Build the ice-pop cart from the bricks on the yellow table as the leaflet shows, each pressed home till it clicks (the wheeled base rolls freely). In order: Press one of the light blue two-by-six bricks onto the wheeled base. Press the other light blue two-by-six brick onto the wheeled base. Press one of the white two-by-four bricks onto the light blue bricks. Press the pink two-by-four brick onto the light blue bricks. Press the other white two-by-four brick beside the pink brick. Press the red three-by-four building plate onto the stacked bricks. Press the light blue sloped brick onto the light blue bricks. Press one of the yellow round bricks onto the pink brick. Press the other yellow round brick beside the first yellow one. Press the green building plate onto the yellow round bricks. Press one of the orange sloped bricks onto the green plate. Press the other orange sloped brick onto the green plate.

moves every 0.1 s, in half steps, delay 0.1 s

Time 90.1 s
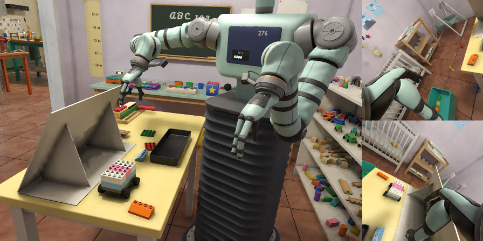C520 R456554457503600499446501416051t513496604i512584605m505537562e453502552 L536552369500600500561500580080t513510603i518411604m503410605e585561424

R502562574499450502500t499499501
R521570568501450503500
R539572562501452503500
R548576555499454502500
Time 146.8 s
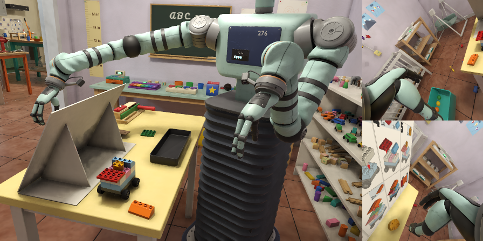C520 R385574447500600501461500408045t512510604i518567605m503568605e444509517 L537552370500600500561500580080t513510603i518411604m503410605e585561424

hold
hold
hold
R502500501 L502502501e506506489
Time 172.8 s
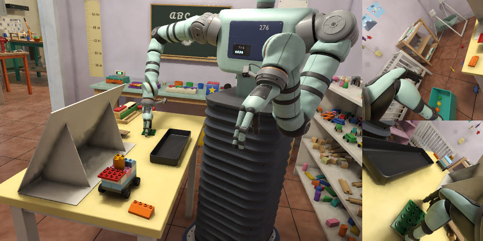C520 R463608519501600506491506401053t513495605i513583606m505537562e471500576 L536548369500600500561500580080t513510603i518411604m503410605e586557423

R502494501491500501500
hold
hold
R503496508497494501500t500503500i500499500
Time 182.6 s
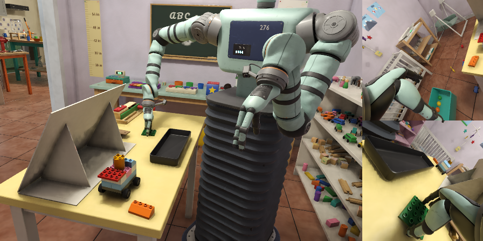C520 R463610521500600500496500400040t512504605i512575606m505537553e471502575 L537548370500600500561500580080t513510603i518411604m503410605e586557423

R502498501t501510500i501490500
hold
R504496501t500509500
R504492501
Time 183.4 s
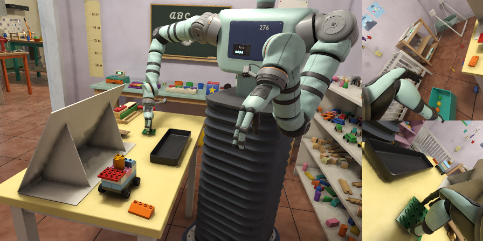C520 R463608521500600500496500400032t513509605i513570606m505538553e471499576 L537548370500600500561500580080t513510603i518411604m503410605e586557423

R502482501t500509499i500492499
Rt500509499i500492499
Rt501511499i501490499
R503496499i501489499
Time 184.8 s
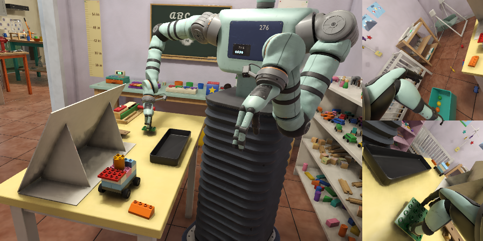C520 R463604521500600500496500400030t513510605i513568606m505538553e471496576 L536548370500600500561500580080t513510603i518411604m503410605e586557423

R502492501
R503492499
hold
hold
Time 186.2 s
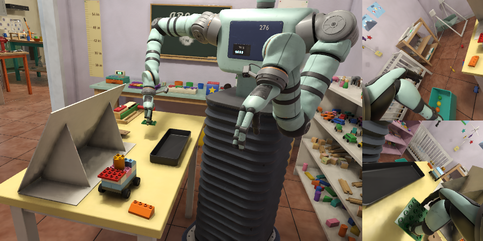C520 R465591505501600502494502400030t513510604i513568606m505538553e468490574 L537548370500600500561500580080t513510603i518411604m503410605e586557423

R514476418503506499500
R514478418503506499500
R512478417503506499500
R510478416503506499500
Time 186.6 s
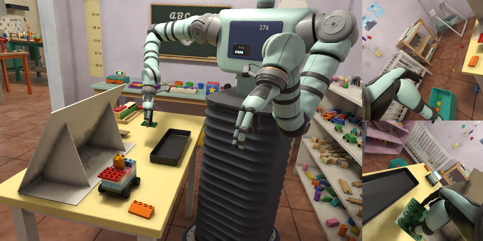C520 R468586487502600505489505401030t513510604i513568606m505538553e464500568 L536548370500600500561500580080t513510603i518411604m503410605e586557423

R509478416503508499500
R506478417503508499500
R503478418503506499500
R500478416503506499500
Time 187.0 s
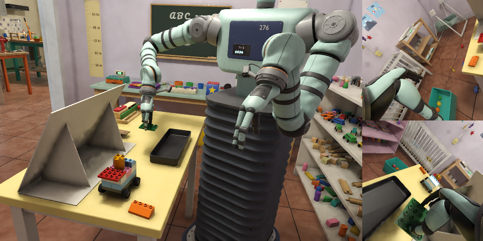C520 R469582468504600507484508402030t513510604i513568606m505538553e460514557 L536548370500600500561500580080t513510603i518411604m503410605e586557423

R498478416503508497500
R493478416504508500500
R489478417504508500500
R486478418503506499500
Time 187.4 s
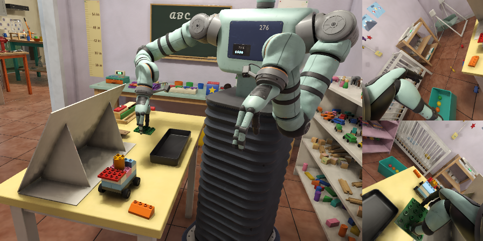C520 R467578449506599511478512403030t513510604i513568606m505538553e455524539 L536548370500600500561500580080t513510603i518411604m503410605e586557423

R486478420503506499500
R483478421503506499500
R479480419503506499500
R479480419501506498500
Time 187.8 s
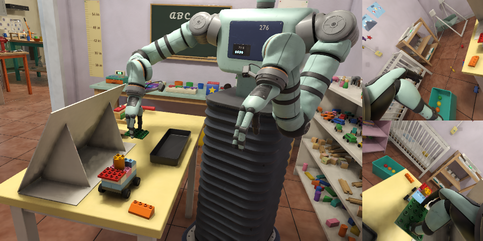C520 R463575431508599513474515405030t513511604i513568606m505538553e453526521 L536548370500600500561500580080t513510603i518411604m503410605e586557424

R479482419501506498500
R479488419502506501500
R479494421
R481508431500502500500
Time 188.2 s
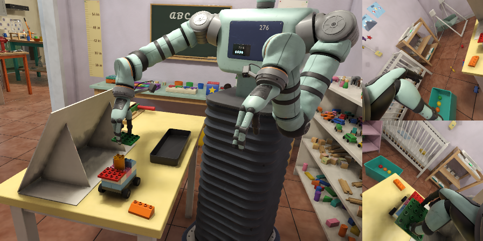C520 R458573413510598515471517406030t513510604i513568606m505538553e454526502 L537548369500600500561500580080t513510603i518411604m503410605e586557424

R485522443500504500500
R491528467
R496528488
R500518500497500501500
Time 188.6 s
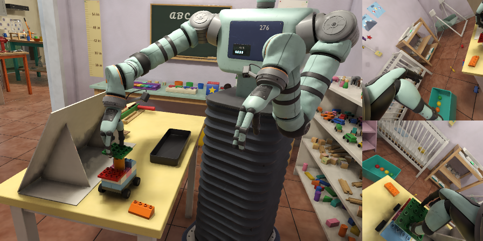C520 R455578404510598516470518406030t513510604i513568606m505538553e458528493 L537548369500600500561500580080t513510603i518411604m503410605e586557424

hold
R501498503
hold
hold
R500496511495500492500
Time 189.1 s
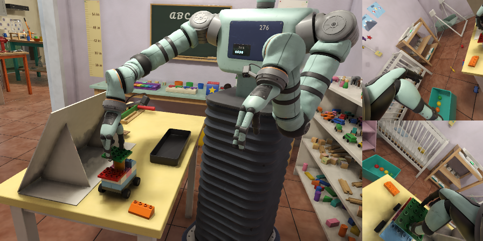C520 R455579404510598515470517406030t513510604i513569606m505538553e458528494 L537548369500600500561500580080t513510603i518411604m503410605e586557424

R502496518491500484500
R501500513494500487500
R502506507
R502504501
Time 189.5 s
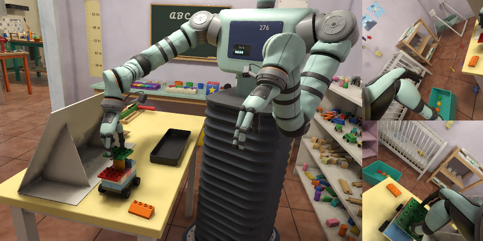C520 R455580407518598511471516406030t513510604i513569606m505538553e457530498 L537548370500600500561500580080t513510603i518411604m503410605e586557424

hold
hold
hold
hold
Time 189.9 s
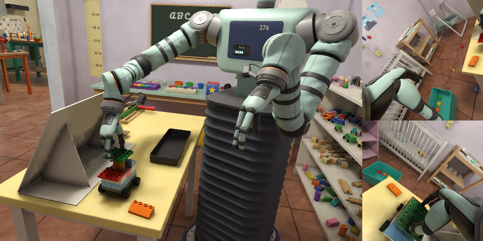C520 R455581406518598511471516406030t513510604i513569606m505538553e458530497 L537548369500600500561500580080t513510603i518411604m503410605e586557424

hold
R504498501501500498500
hold
R502498501
R502500501
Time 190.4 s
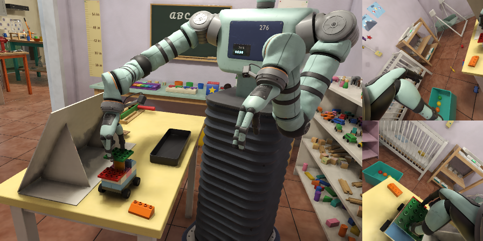C520 R455581406519597511471517406030t513510604i513569606m505538553e458530497 L537548369500600500561500580080t513510603i518411604m503410605e586557424

hold
R504502501
hold
R502502501
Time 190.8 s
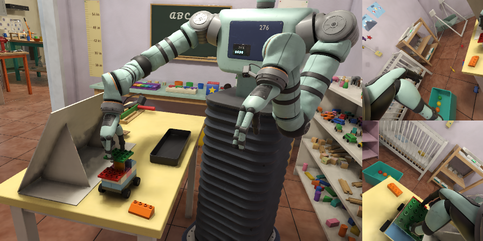C520 R456581407519597511471516406030t512510604i513568606m505538553e458530497 L537548370500600500561500580080t513510603i518411604m503410605e586557424

hold
hold
R501504503t501514499i501488499
R503510503t501515498i501487498
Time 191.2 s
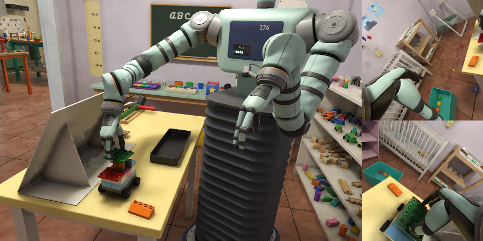C520 R455582406519597511471516406030t513510604i513568606m505538553e458530497 L537548370500600500561500580080t513510603i518411604m503410605e586557424

R503512503i501486498
R502514501
R502512501
R503514503
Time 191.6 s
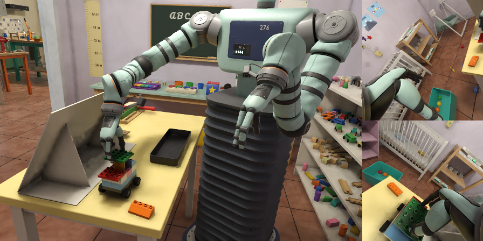C520 R455583406519597511471517406031t513508604i513566605m505538553e458530497 L537548370500600500561500580080t513510603i518411604m503410605e586557423

hold
hold
hold
R503504503t501516499i501491499
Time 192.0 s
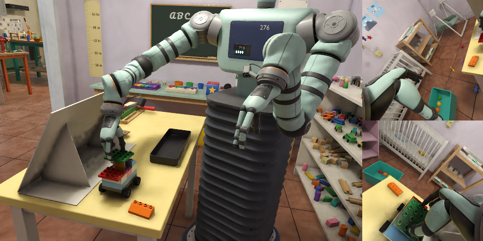C520 R455583406519597512471517406032t512507604i513565605m505538553e458530496 L537548370500600500561500580080t513510603i518411604m503410605e586557423

R503498503t500508500i500499500m500499503
Rt500497501i499509501m500498506
Rt500492500i499512500m500499506
R503498503t500490500i500512500m500500505
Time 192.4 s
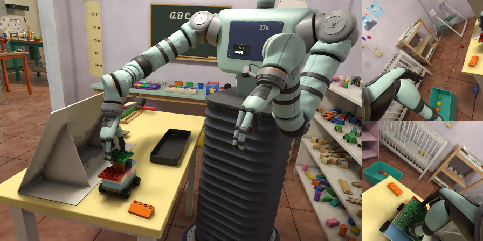C520 R455583406519597511471517406036t512506605i512573606m505536558e458530497 L536548369500600500561500580080t513510603i518411604m503410605e586557424

Rt500492499i500506499m500501505
Rt500494499
R502496501t500499500
R502490501t500501500
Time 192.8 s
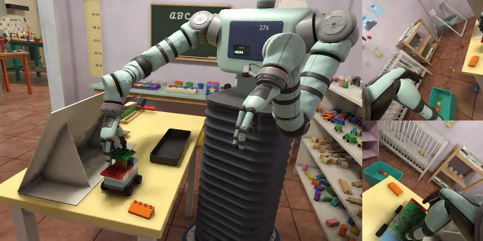C520 R456583407519597511471517406048t512497604i512579605m505537562e458530497 L537548369500600500561500580080t513510603i518411604m503410605e586557424

R502482501
R502474501t500502500
R502472501
R502476501
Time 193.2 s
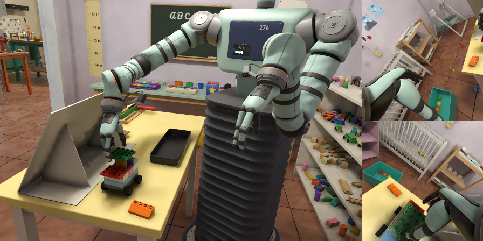C520 R456578407519598511471516406045t513500604i512579605m505537563e457529498 L537548369500600500561500580080t513510603i518411604m503410605e586557424

R502482501
hold
hold
hold
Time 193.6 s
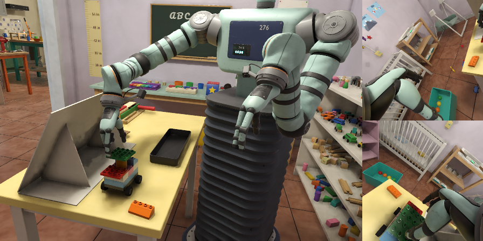C520 R455577407519597511471517406045t513500604i512579605m505537563e456528498 L537548369500600500561500580080t513510603i518411604m503410605e586557424

hold
Rt500498500i502503500m499500509
Rt500494500i503507500m498511528
Rt500491499i505507500m498537540
Rt500491499i504507500m499549534
Ri503504499m500539517
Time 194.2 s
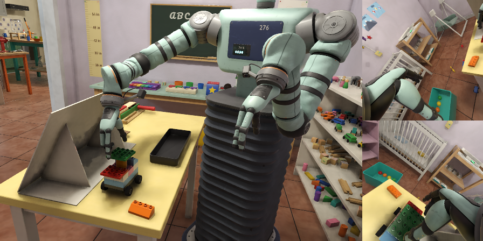C520 R455577407519597511471517406071t512492604i517586605m503564602e456528498 L537548369500600500561500580080t513510603i518411604m503410605e586557424

Rm500525503
Rm500511499
Ri500501500
hold
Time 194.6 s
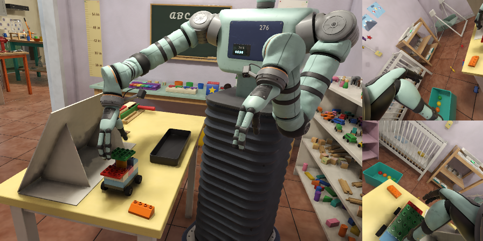C520 R455577407519597511471517406081t512489603i518589604m503589605e456528498 L537548369500600500561500580080t513510603i518411604m503410605e586557424

R504496506499500502500t500508501i500491501m500496500
R512494524496498509500t500514501i500486501m500490500
R517494541491498518500t500511501i500487501m500488500
R520496548487498523500i500495500m500489500
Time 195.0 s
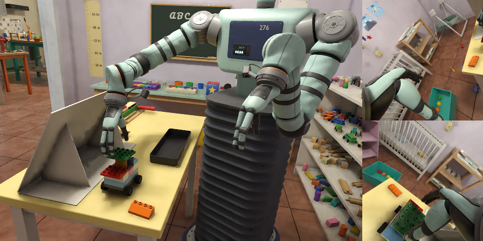C520 R457576411512599508471511405066t513500604i518577605m503581605e455529504 L537548369500600500561500580080t513510603i518411604m503410605e586557424

R521502546488498521500t500504500i500498500m500495500
R517510534491500514500i500498500m500501500
R511516521495500509500t500509500i500494500m500499500
R507516509t500501500i500499500
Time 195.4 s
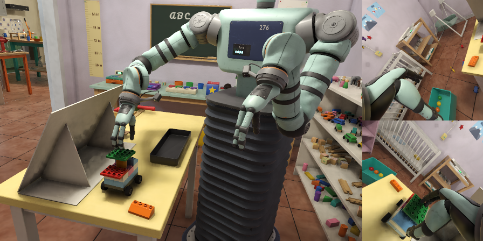C520 R460578419500600500471500404058t513504604i518574605m503577605e457532514 L537548370500600500561500580080t513510603i518411604m503410605e586557424

R504512501i500501500
R502512501
R501514503m500499500
R501518503
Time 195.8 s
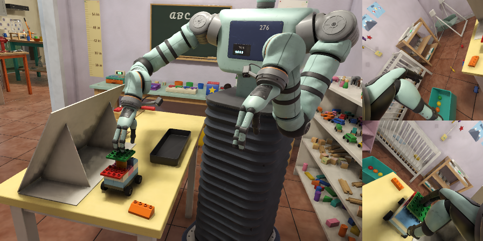C520 R460581419499600499471499404058t512505604i518574605m503576605e458534515 L537548370500600500561500580080t513510603i518411604m503410605e586557424

R501522503
Rm500497501
R501518503
R501512503
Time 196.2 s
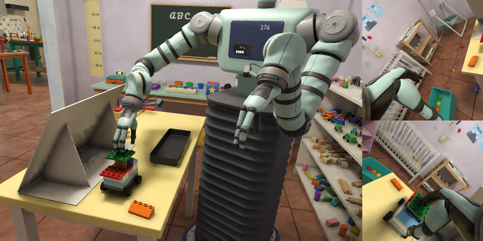C520 R460581418499600497471497404059t512504604i518575605m503577604e458534515 L537548370500600500561500580080t513510603i518411604m503410605e586557423

R501506503m501495501
R501500503
R501492503m501495501
R501488503
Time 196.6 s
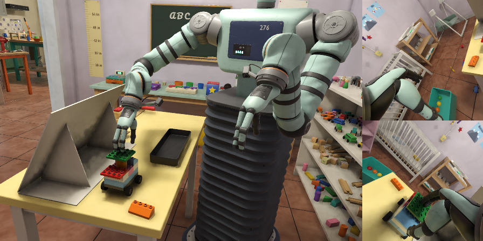C520 R460580419499600499471499404057t512504604i518574605m504573605e457534515 L536548369500600500561500580080t513510603i518411604m503410605e586557423

R502486501m500500501
R504488501m499502500
Rm499503500
hold
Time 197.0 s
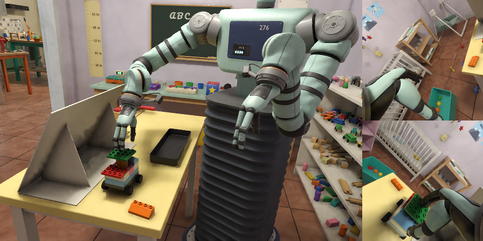C520 R460579419500600500471500404057t512504604i518574605m503574606e457533515 L537548370500600500561500580080t513510603i518411604m503410605e586557424

hold
R500470500t500496500i500504500m500504499
R497440501t500491500i500509500m500509500
R492414505t500488500m500512500
R482396508i500507500
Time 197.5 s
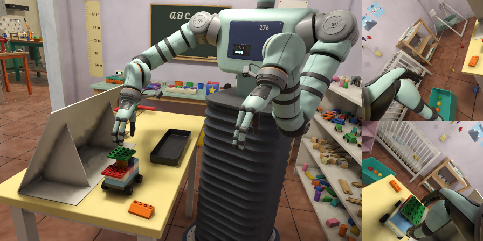C520 R459570419500600500471500404069t512499605i518580606m503580606e453527515 L536548369500600500561500580080t513510603i518411604m503410605e586557424

R468390511i500505500
R454394515500498500500e473440509
R435406520e479444516
R419420527e483446523
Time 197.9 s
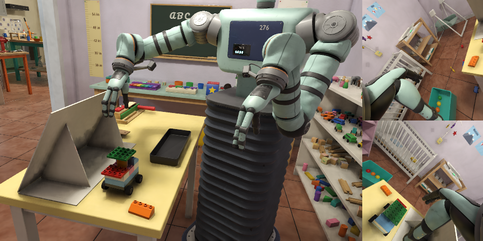C520 R450548422500600500472500404081t512492604i518586605m503587606e447514517 L537548369500600500561500580080t513510603i518411604m503410605e586557424

R411438537e489456530
R407458548500498500500e494468534
R410486562e500482545
R418510574e507494554
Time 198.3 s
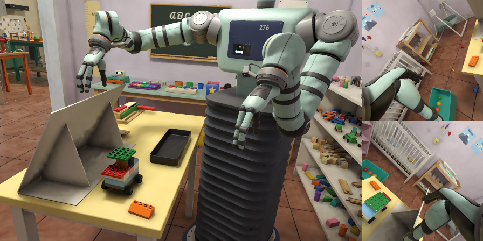C520 R430537431500600500473500404081t512492604i518585606m503587606e446506526 L537548370500600500561500580080t513510603i518411604m503410605e586557424

R433532581
R445550584502500501500
R453562585
R459568585
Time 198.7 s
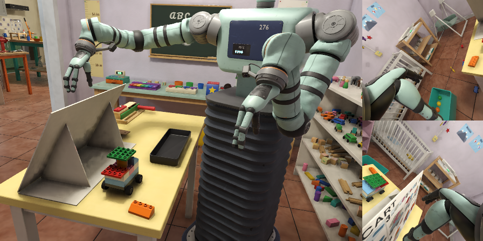C520 R415546449500600500473500404081t512492604i518585606m503587606e449507540 L537548370500600500561500580080t513510603i518411604m503410605e586557424

R464570585500498500500
R464568585
R464568585
R464570583
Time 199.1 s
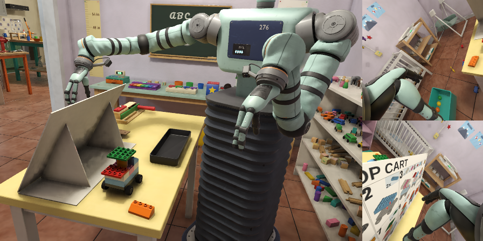C520 R406562468501600500474500403081t512492604i518585606m503587606e455513549 L536548370500600500561500580080t513510603i518411604m503410605e586557423

R462572582
R463572580501498503500
R468574573
R474578563
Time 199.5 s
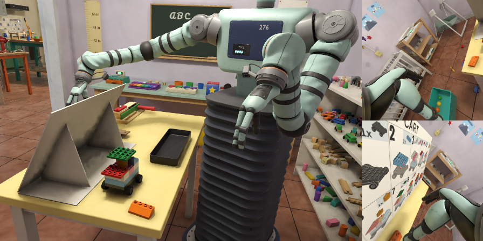C520 R397578486500600499475500403081t512492604i518585606m503587606e459521550 L536548370500600500561500580080t513510603i518411604m503410605e586557423

R483576539
R494568515
R502554501
R503538497
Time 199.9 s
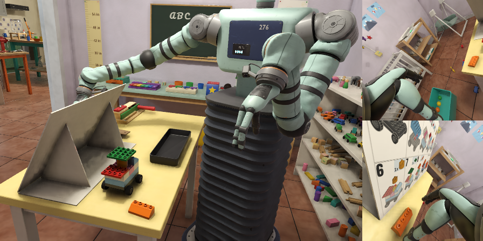C520 R393595493500600500475500403081t512492604i518585606m503587606e460529543 L536548370500600500561500580080t513510603i518411604m503410605e586557423

R503518499
hold
hold
hold
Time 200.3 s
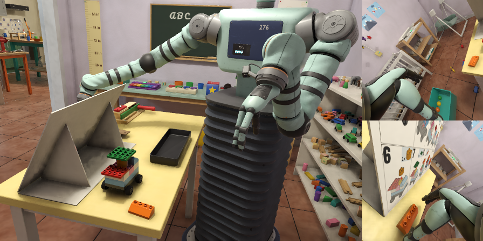C520 R393600493500600500475500403081t512492604i518585606m503587606e460531541 L536548370500600500561500580080t513510603i518411604m503410605e586557423

hold
hold
R503494499
hold
R503494499
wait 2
R502496501
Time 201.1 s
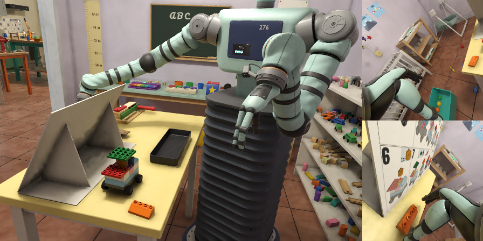C520 R393599493500600500475500403081t512492604i518585606m503587606e460531541 L536548370500600500561500580080t513510603i518411604m503410605e586557423

Re503510493
Re509524486
Re514530480
Re516532474
